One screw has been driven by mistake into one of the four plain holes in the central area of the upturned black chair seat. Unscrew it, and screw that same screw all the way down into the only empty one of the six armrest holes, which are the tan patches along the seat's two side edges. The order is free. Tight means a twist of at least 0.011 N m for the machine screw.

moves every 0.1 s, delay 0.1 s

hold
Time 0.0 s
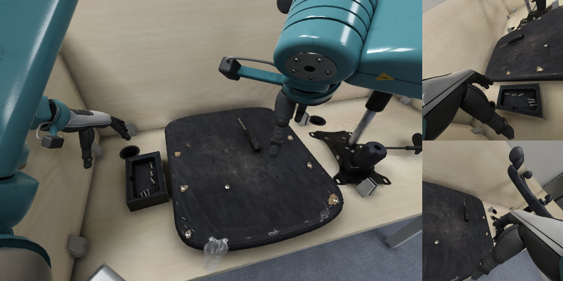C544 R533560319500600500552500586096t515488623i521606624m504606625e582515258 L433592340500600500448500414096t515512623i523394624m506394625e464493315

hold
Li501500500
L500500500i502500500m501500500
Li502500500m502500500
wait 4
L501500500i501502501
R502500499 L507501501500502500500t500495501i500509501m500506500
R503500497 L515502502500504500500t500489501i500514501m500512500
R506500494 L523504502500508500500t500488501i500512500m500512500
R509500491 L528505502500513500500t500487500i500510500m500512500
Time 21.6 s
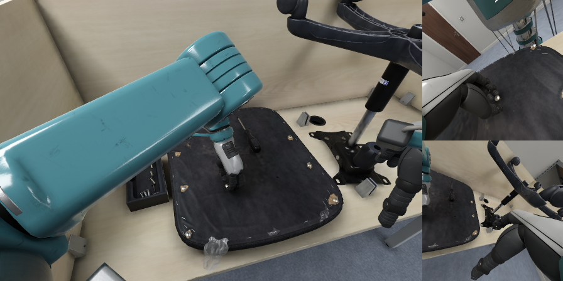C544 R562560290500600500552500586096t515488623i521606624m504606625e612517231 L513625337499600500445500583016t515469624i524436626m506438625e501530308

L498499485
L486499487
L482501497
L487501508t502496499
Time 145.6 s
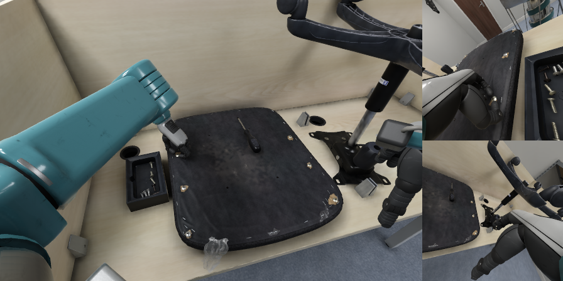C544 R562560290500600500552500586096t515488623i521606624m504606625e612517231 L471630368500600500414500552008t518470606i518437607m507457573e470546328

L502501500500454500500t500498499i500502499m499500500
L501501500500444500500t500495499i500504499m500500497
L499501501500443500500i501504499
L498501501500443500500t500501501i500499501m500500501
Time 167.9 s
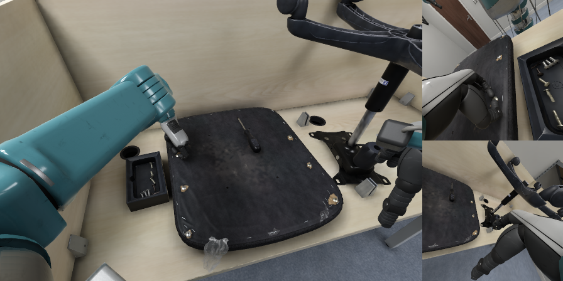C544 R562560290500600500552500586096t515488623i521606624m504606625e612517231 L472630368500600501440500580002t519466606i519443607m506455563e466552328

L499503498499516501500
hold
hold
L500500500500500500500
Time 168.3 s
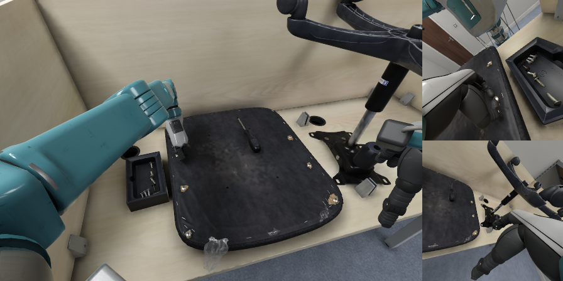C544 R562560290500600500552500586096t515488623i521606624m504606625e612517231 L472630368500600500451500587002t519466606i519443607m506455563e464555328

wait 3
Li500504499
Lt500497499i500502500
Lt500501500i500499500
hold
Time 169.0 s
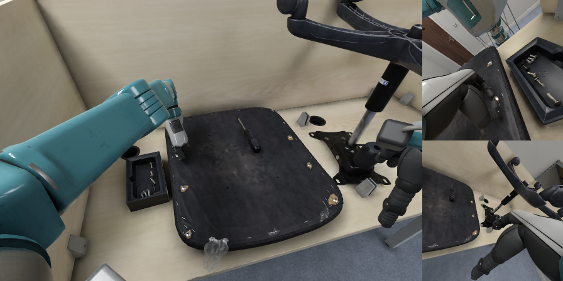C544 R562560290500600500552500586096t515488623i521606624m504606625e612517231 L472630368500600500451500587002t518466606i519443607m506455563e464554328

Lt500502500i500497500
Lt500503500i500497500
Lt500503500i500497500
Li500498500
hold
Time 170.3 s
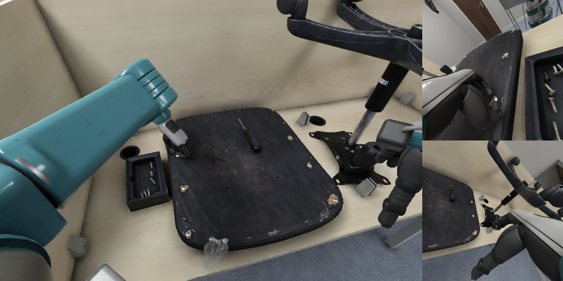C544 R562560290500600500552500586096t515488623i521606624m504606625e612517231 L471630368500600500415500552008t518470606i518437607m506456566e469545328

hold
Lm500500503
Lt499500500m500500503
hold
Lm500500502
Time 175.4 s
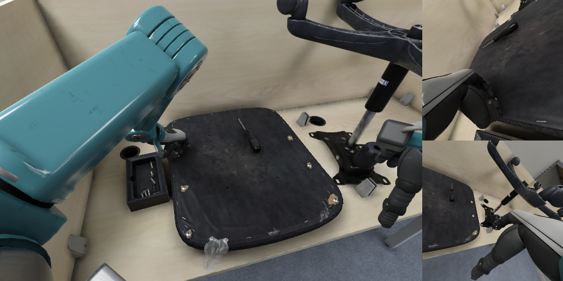C544 R562560290500600500552500586096t515488623i521606624m504606625e612517231 L471630369500600501423500436000t520466606i520448605m507457568e479529324

L502502502499560500500m500500497
L502502502500560500500t498494498m500500497
L502502502500560499500m500499498
L503502502500560499500
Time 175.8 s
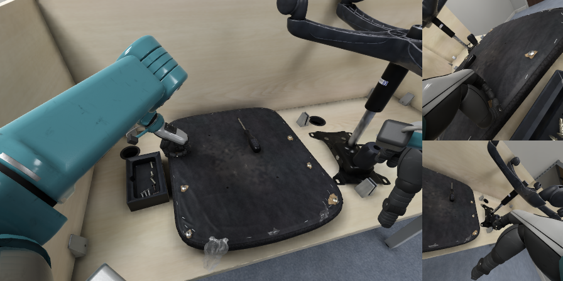C544 R562560290500600500552500586096t515488623i521606624m504606625e613517231 L471630368500600500402500518000t522465606i520450605m507457564e472541328

L503502502500560500500m500499499
L503502502501558500500t495495498i500502501
L503501501500539500500
L503501501500516500500
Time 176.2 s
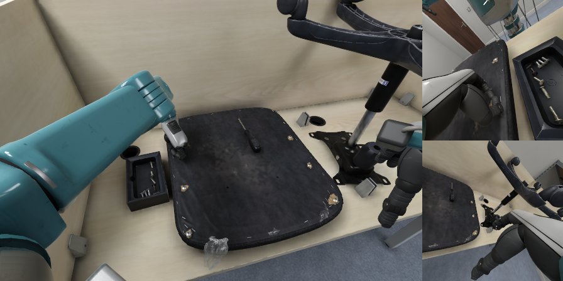C544 R562560290500600500552500586096t515488623i521606624m504606625e613517231 L471630368500600500446500584000t524461605i520450605m507455563e465554328

hold
Lt495495498i500503500
hold
L500501501500500500500
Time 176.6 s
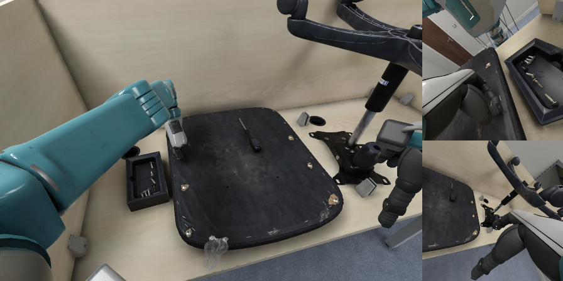C544 R562560290500600500552500586096t515488623i521606624m504606625e613517231 L471630368499600500452500588000t523461606i520451605m507455563e465554328

L500501500
hold
Lt498494497i501504498
L500500500500500500500
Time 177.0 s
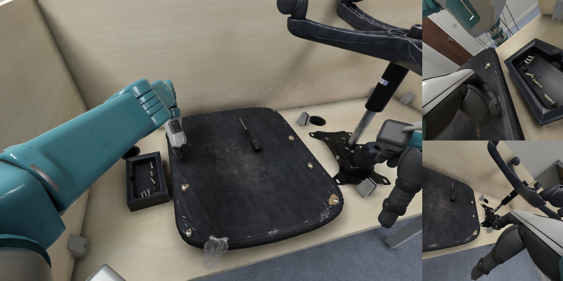C544 R562560290500600500552500586096t515488623i521606624m504606625e612517231 L471630368499600500452499587000t521461606i520450606m507455563e465554328

hold
Lt498494497
Lt498495497
Li500503498
Lt498497498i500501499m500500501
Lt498503499i499494500m500501505
Lt497508500i498487501m500501509
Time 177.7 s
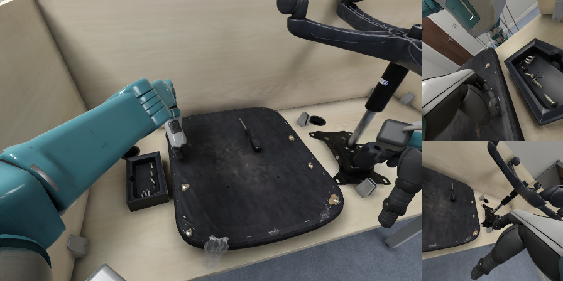C544 R562560290500600500552500586096t515488623i521606624m504606625e612517231 L471630368499600500451499587000t520461606i520450606m507455563e465554328

Lt498510501i499487502m499499508
Lt498509502i498491502m499500506
Lt500503501m500500504
L501501501500491499500i499496501m500500502
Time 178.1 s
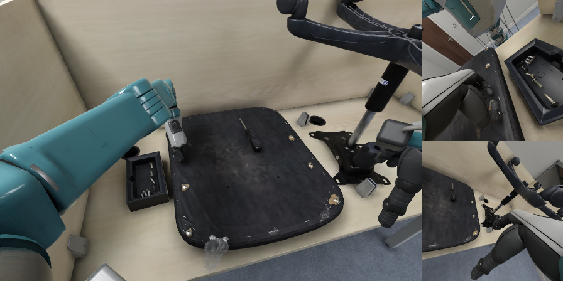C544 R562560290500600500552500586096t515488623i521606624m504606625e612517231 L471630368499600500452500587009t518471607i518437608m506456573e465554328

L502500502500478499500i499497500m500500501
L502500502500468500500
L500500501500465500500
L499500501500474500500t500499499
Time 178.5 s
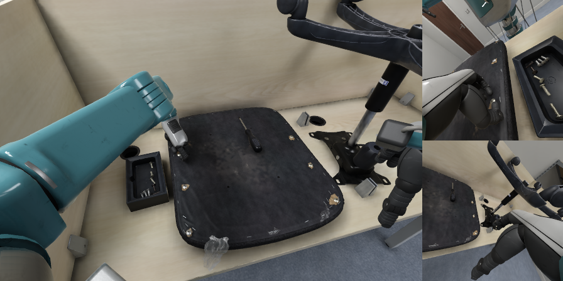C544 R562560290500600500552500586096t515488623i521606624m504606625e612517231 L471630368500600500425500566010t518470607i517434608m506456574e469547328

L499500500500488500500t500497498i500503499m500500499
Lt500494498i501506498m500500497
hold
Lt500503501i500499501m500500501
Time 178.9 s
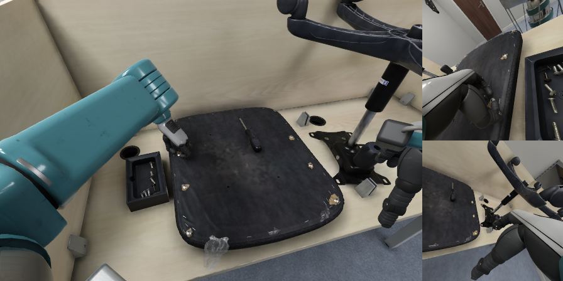C544 R562560290500600500552500586096t515488623i521606624m504606625e612517231 L471630368500600500415500552004t518466605i518438606m506456572e470545328

Lt500504502i500498502
hold
hold
hold
L502500503499486497500
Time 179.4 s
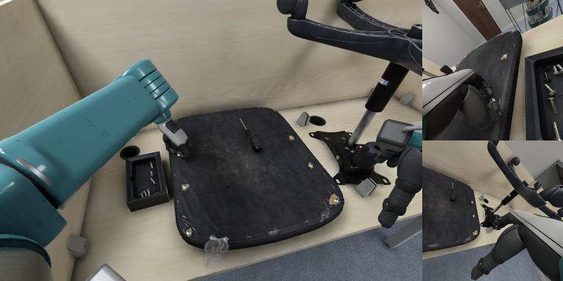C544 R562560290500600500552500586096t515488623i521606624m504606625e612517231 L471630368500600500415500552008t518469607i518437608m506456574e470545328

L503500505498472495500
L502501504498465496500
L500501501499464498500t500499499i500501499
L500502500500468500500t500499500i500501500
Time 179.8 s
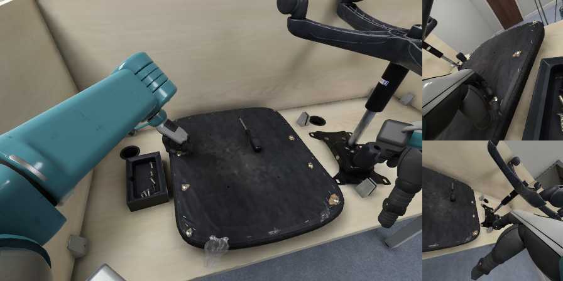C544 R562560290500600500552500586096t515488623i521606624m504606625e612517231 L472630370505600499401506515008t518469606i518437608m506456574e471540328

L500502500500475500500
L500502500500482500500
L500503499500487500500t500498501i500503500
L500503499500493500500t500497501i500505500
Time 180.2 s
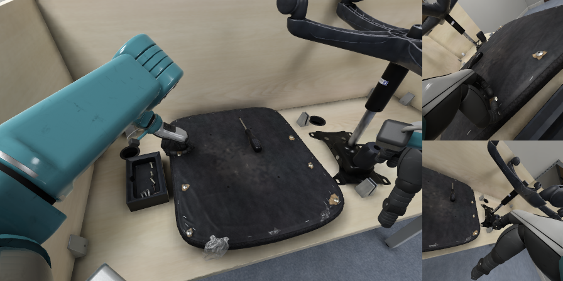C544 R562560290500600500552500586096t515488623i521606624m504606625e612517231 L472630370505600501402506480005t517468606i518438608m506456574e474535327

Li500505500
Lt501497500i501505500
Lt501503500i500502500
Lt501501500i500502499
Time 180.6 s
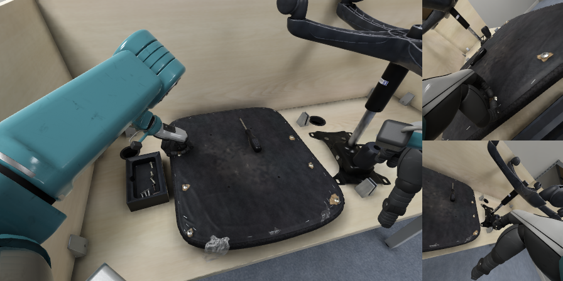C544 R562560290500600500552500586096t515488623i521606624m504606625e612517231 L472630370505600501403506476001t517465606i519442608m506456574e474534327

Lt501498499i501503498m500500497
Lt501495499i501504498
L499503500500503500500m500500497
L500503500500518500500t501495498i501506497m500500497
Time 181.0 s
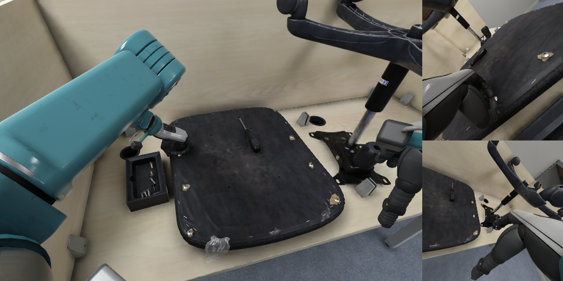C544 R562560290500600500552500586096t515488623i521606624m504606625e612517231 L472630370505600501403506476001t518466606i519442608m506456571e474535327

L501503500500535500500m500500497
L501503500500543500500
L500503499500545500500m500500497
L500503499500545501500
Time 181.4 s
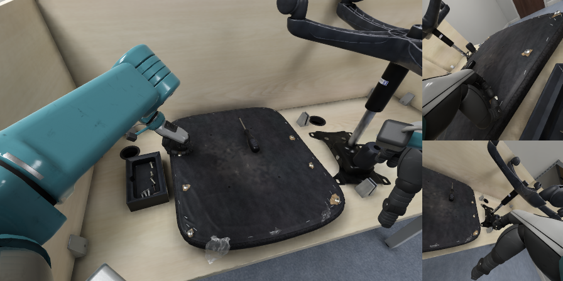C544 R562560290500600500552500586096t515488623i521606624m504606625e612517231 L473630370506600499403506524001t519465605i519443607m506456568e469544329

L499503498500542501500t498495498m500500497
L498503498500527500500
L497503498500511500500m500500497
hold
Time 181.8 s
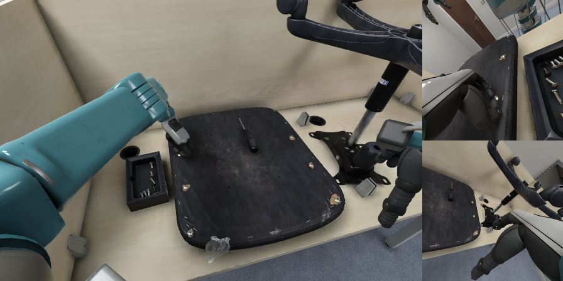C544 R562560290500600500552500586096t515488623i521606624m504606625e612517231 L473630370504600497424505565001t518465605i519442608m506456565e463552329

hold
Lm500499499
L500500500500500500500
hold
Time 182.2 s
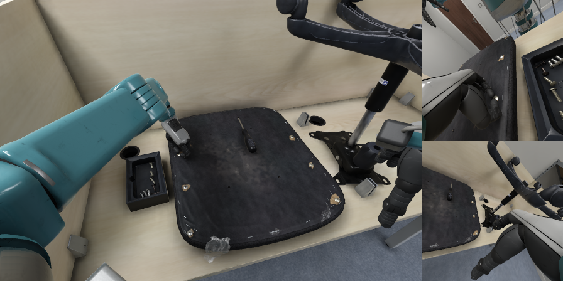C544 R562560290500600500552500586096t515488623i521606624m504606625e612517231 L473630369504600497424505565001t518465606i519442608m506456563e464552329

hold
hold
Lt500496499i501505498
Lt500499499i500502499
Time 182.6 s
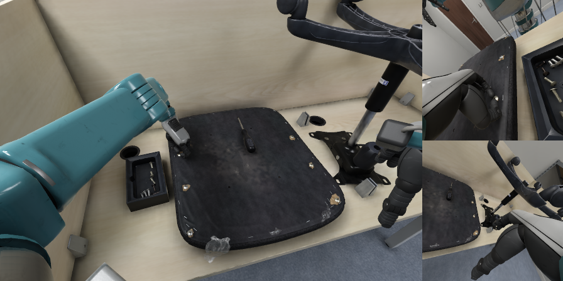C544 R562560290500600500552500586096t515488623i521606624m504606625e612517231 L473630369504600497424505565002t518465606i519442608m506455562e464552329

Lt500501500i500499500
Li500498500
Lt500503501i500497500
Lt500503500i500497500
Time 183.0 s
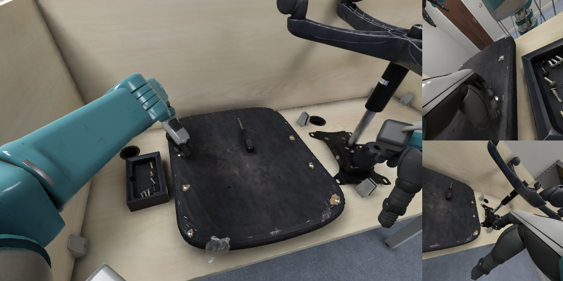C544 R562560290500600500552500586096t515488623i521606624m504606625e612517231 L473630369504600497425505565003t518466606i519441608m506455562e464552329

Lt500504500i500497500
hold
L500501500500499500500t500503500
L498500500500488500500e509495499
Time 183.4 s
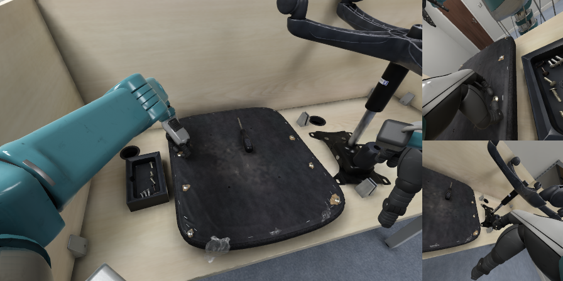C544 R562560290500600500552500586096t515488623i521606624m504606625e612517231 L473630369504600497424505565008t518470605i519438608m506455562e464552329

L497500501500474500500
L497500501500466500500
L498500500500466500500t500500501i499499500m500500501
L498500500499478500500t500499500
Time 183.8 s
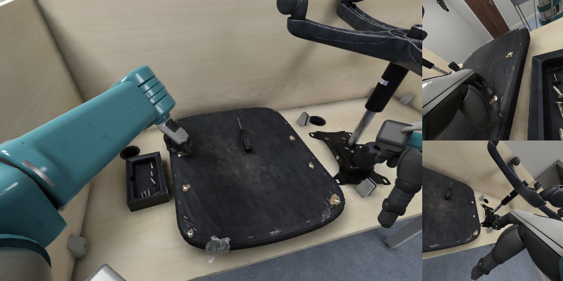C544 R562560290500600500552500586096t515488623i521606624m504606625e612517231 L472630370505600499406505533010t518471605i519438608m506455562e470545328

L499500500499492500500
Lt500499500
Lm500501504
Lm500501505
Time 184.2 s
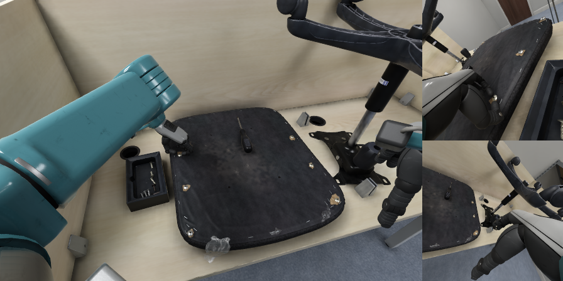C544 R562560290500600500552500586096t515488623i521606624m504606625e612517231 L472630370505600499402506520009t518470605i518437608m506455563e471544328

Lm500501505
Lt500500501m500500505
Lm500500504
Lm500500503
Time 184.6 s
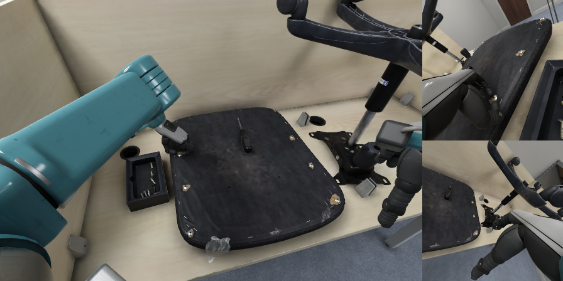C544 R562560290500600500552500586096t515488623i521606624m504606625e612517231 L472630370505600499402505520008t518470606i518437608m506456570e471544328

hold
L500500500500499500500t500499500
L502500499500491500500
L504501498500482500500m500500502
L503501498500479500500i500501500
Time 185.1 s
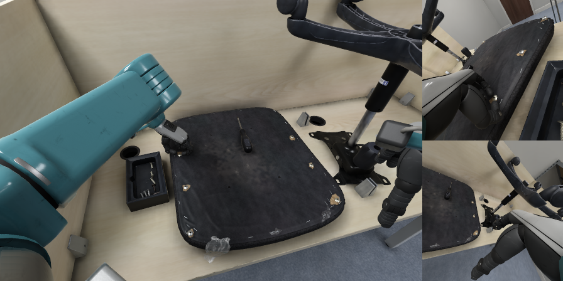C544 R562560290500600500552500586096t515488623i521606624m504606625e612517231 L472630369505600499401505511007t518469606i518437608m506457572e473541327

L501502499500481500500
L500502500500486500500
L500503500500492500500t500499501i500502500
Lt500496501i500505500
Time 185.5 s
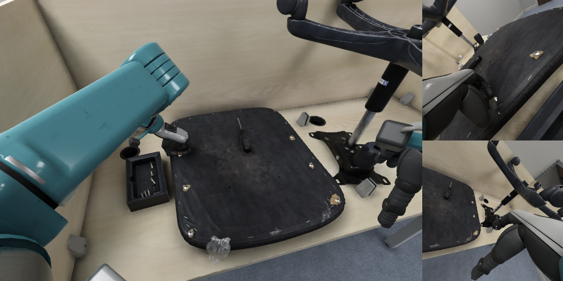C544 R562560290500600500552500586096t515488623i521606624m504606625e612517231 L473630369505600501401505486006t517468606i518438608m506457574e476538326

L500502500500499500500
Li500505501
Lt500503500i500502500
L501503500t501501499
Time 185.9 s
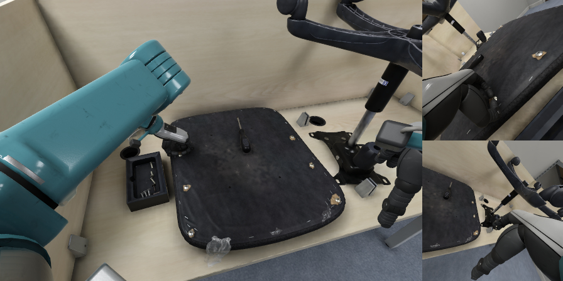C544 R562560290500600500552500586096t515488623i521606624m504606625e612517231 L473630369505600501401505484001t517465606i518442608m506457574e476538326

Lt501498498i501503498m500500497
Lt501495498i501504498
L500502500500502500500m500500497
L500502500500514500500t501495498i501505497m500500497
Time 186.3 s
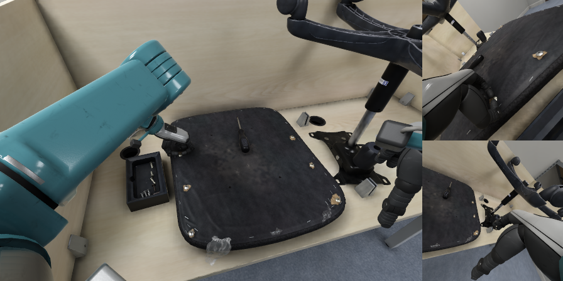C544 R562560290500600500552500586096t515488623i521606624m504606625e612517231 L473630369505600501401505485001t518466606i519442608m506457571e476538326

L501502500500527500500m500500497
L501502500500534500500t500495498m500500497
L500502499500537500500
L500502499500537500500i501506498m500500497
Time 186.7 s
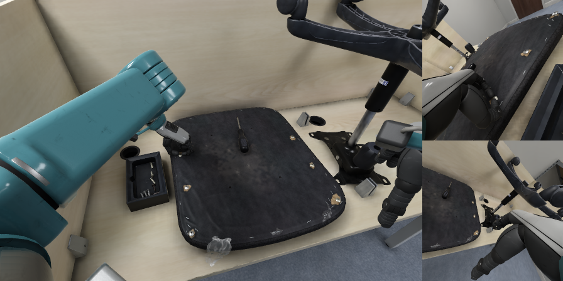C544 R562560290500600500552500586096t515488623i521606624m504606625e612517231 L473630369505600499403505522001t519465605i519442607m506457568e471545328

L500502498500535500500
L499502498500523500500m500500497
L498503499500510500500
hold
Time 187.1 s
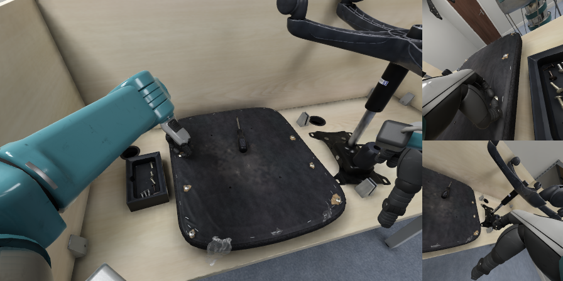C544 R562560290500600500552500586096t515488623i521606624m504606625e612517231 L474630369505600497419505558001t519466606i519442608m506457565e467551328

Lt499495498i501506497m500499499
hold
hold
hold
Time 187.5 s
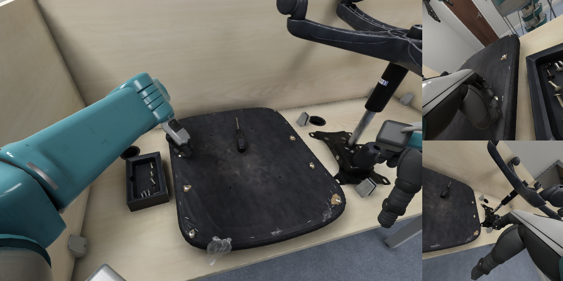C544 R562560290500600500552500586096t515488623i521606624m504606625e612517231 L474630369505600497419505559001t519466606i519442608m506456563e466551328

hold
hold
hold
hold
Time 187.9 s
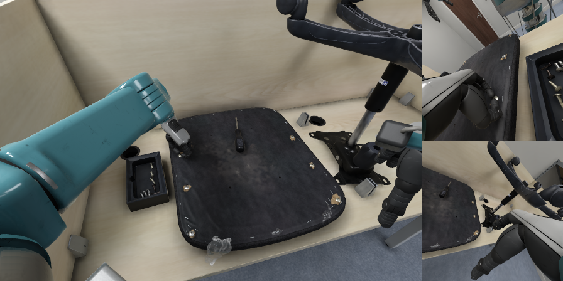C544 R562560290500600500552500586096t515488623i521606624m504606625e612517231 L474630369505600497419505559002t519466606i519442608m506456563e466551328

hold
L499502499t499496499i501505498
L500501498500499500500t499499499i500502499
L500501498500494500500t500501500i500499500
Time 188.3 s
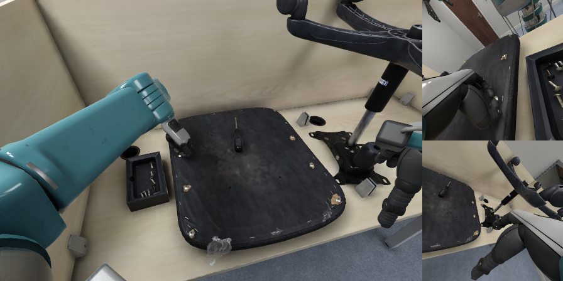C544 R562560290500600500552500586096t515488623i521606624m504606625e612517231 L474630369505600497419505559002t518466606i519442608m506456563e467551328

L499500499500488500500
L499499500499484500500t501501500
L499498500500483500500t501502500i500498500
L500498500500485500500t500504501i499494500m500501503
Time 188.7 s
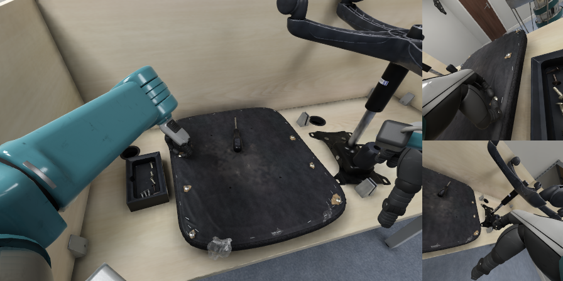C544 R562560290500600500552500586096t515488623i521606624m504606625e612517231 L474630369505600498410506542003t519467606i519442608m506456563e470546328

L500498500500489500500i499495500m500500506
L499499500500494500500t499502500m500501507
Lt499500500m500500506
Lm500500505
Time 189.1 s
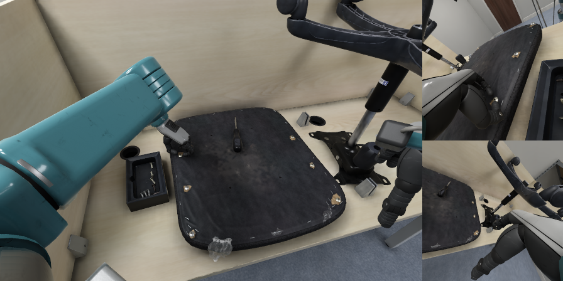C544 R562560290500600500552500586096t515488623i521606624m504606625e612517231 L473629369505600499405506529009t518470606i518436608m506457570e472544327

hold
hold
L500500500
Lm500500501
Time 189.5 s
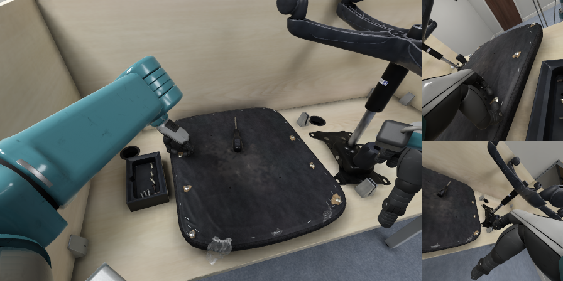C544 R562560290500600500552500586096t515488623i521606624m504606625e612517231 L473629369505600499405505530009t518470606i518436608m506456574e472544327

hold
L500495500t500501500i500499500
L501487500500499501500
L505477501500497501500t499506501i499495500
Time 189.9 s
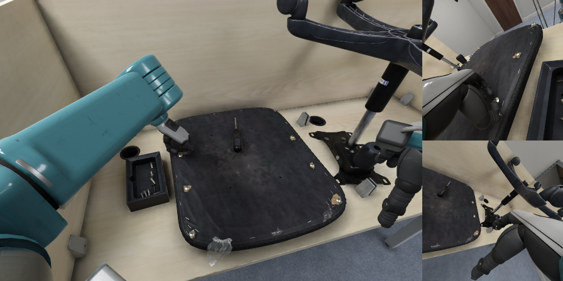C544 R562560290500600500552500586096t515488623i521606624m504606625e612517231 L473627369505600499404505529010t518471606i518435608m506456574e473542327

L511469502500496501500t499510500i499490499
L522470504500495501500t498513502i498485502
L538477507500494501500t497514509i498486509
L549486509500493501500t498510509e518487491
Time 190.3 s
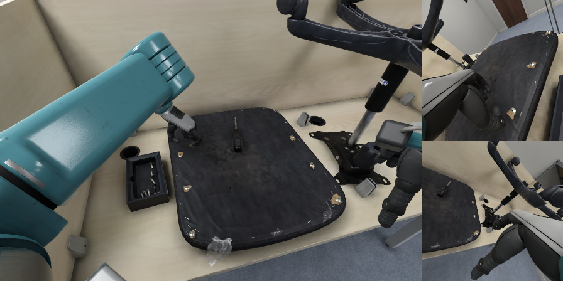C544 R562560290500600500552500586096t515488623i521606624m504606625e612517231 L483615371503600499403504522031t516484610i516421611m506456574e480533324

L554494510500493501500t498506506i500495506e512489493
L554497510500494501500t500503502i500497503e506491496
L555497510500494501500t501502502e504495497
L551497510501494501500e503500499
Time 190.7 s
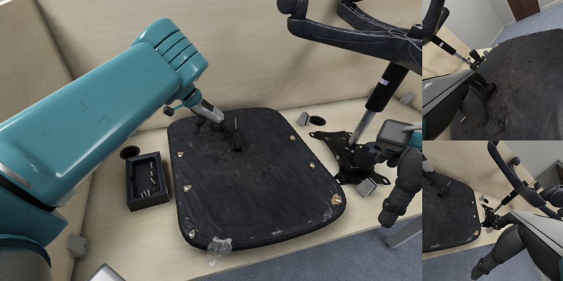C544 R562560290500600500552500586096t515488623i521606624m504606625e612517231 L506613374501600499401502513041t515491617i515414618m506456574e484529322

L544498509501494501500e504505498
L534499507501495501500
L525499505500497500500
L515500503
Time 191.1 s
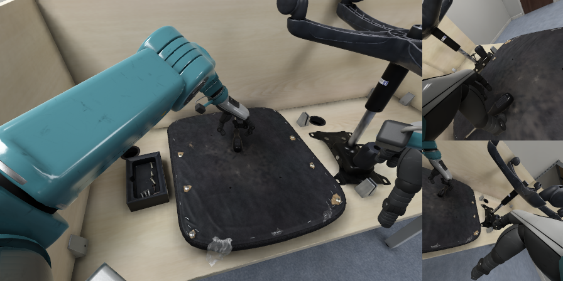C544 R562560290500600500552500586096t515488623i521606624m504606625e612517231 L522612378500600500400500506041t515492618i515414618m506456574e486533321

L506500501
hold
hold
hold
Lt500501500i500499501
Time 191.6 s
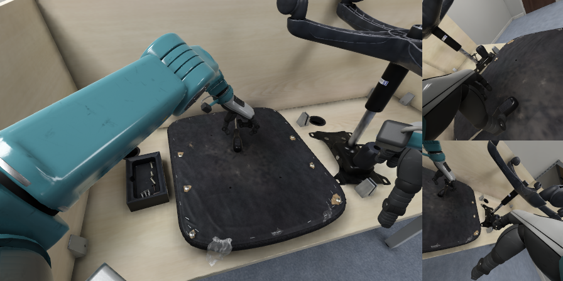C544 R562560290500600500552500586096t515488623i521606624m504606625e612517231 L523612378500600500400500506041t515492618i515414618m506456574e486534321

Lt500505503i501494504m499499511
Lt501511505i503487506m498488532
Lt498516505i505487505m498459547
Lt496514502i505490502m499446538
Lt500509501m500456517
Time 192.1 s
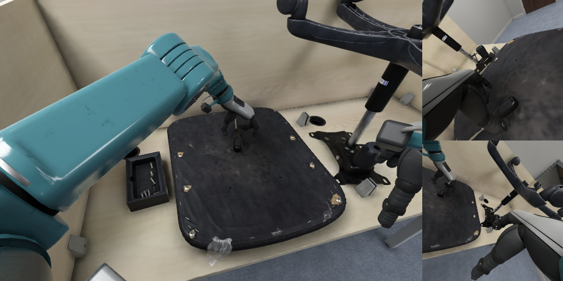C544 R562560290500600500552500586096t515488623i521606624m504606625e612517231 L523612378500600500400500506074t515506623i519399625m504433618e486534321

Lt501504500i502496500m500476502
Lt502502500m500487499
hold
hold
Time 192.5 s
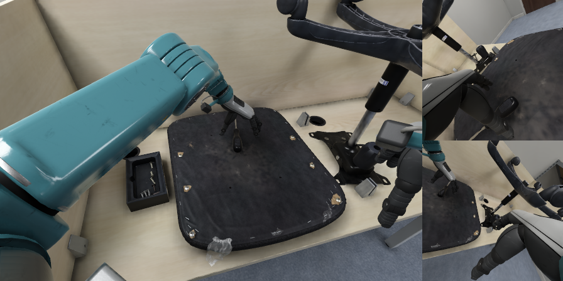C544 R562560290500600500552500586096t515488623i521606624m504606625e612517231 L523612378500600500400500506096t515512623i521395625m504396625e486534321

L500508500t500495501i500505501m500508500
L500515500t500490501i500510500m500512500
L499519500t500488501i500510500m500512500
L500518500t500487500i500507499m500512500
